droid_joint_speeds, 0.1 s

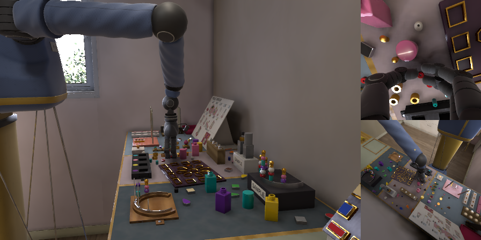R joints 87 31 -117 108 -63 -12 -85, 656 -130 13, 1 -1 -100, -33 -94 0, 6, tips 0 -17 158, 15 10 159, -15 14 160. Torso joints 805. Camera 384 -1392 393, 24 96 -15, 97 -24 -1

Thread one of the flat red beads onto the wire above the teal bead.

[0.11, 0.17, 0.08, 0.21, -0.12, 0.04, 0.32, 0.98, 0.000, 0.009, -0.006, 0.000, 0.000, 0.000, 0.000, 0.000, 0.000, 0.000]
